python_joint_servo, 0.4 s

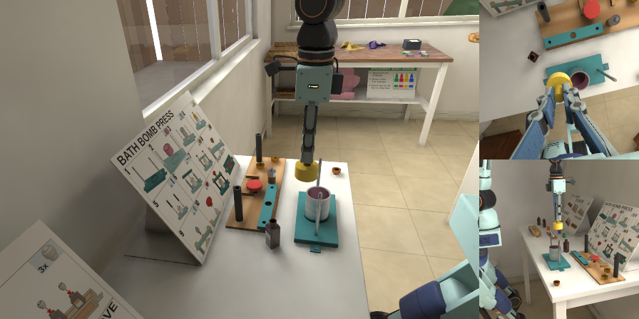R joints 33 6 13 118 -1 56 -20, 388 -133 225, 1 0 -100, 0 -100 0, 14. Torso joints 362. Base. Camera 387 431 533, 22 -83 -50, -97 -23 -5
arm.servo_j([0.571, 0.101, 0.221, 2.062, -0.017, 0.970, -0.343])
arm.gripper.move(0.014)
torso.move(0.362)
base.move(0.000, 0.000, 0.000)

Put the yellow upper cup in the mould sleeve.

arm.servo_j([0.642, 0.157, 0.155, 2.165, -0.031, 0.816, -0.470])
arm.gripper.move(0.000)
